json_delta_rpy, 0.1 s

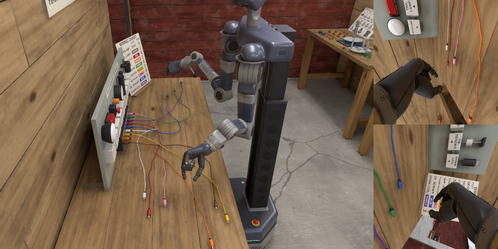R 421 -489 971, 33 -69 -64, 90 43 1, 13, tips 15 27 124, 15 67 125, 6 43 74, -10 40 66, -21 40 59. L 359 532 954, 24 72 -64, -95 32 0, 13, tips 15 -27 124, 15 -67 125, 7 -44 74, -10 -40 66, -21 -39 60. Base. Camera 424 1415 1733, -5 -85 -52, -100 6 0

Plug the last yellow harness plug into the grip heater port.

{"left": {"position": {"x": -17.1, "y": 12.0, "z": -4.6}, "rotation": {"roll": 0.0, "pitch": 0.0, "yaw": 1.7}}}
